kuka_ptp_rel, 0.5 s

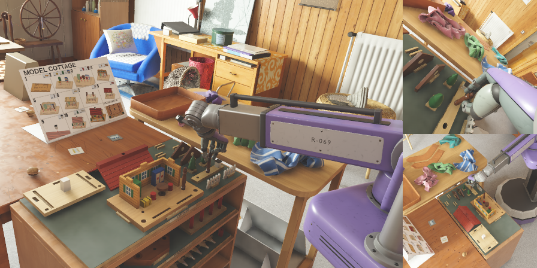R joints -27 79 117 -37 -82 99, 633 172 88, 0 0 -100, 42 -91 0, 17, tips 15 32 122, 23 64 123, 7 64 123, -9 31 78, -18 32 70. Torso joints 653. Base. Camera -299 714 692, 80 -42 -43, -42 -90 10

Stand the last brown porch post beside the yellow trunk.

PTP_REL {A1 -0.07, A2 -1.86, A3 4.4, A4 -0.24, A5 1.33, A6 1.18}
GRIP(17.2)
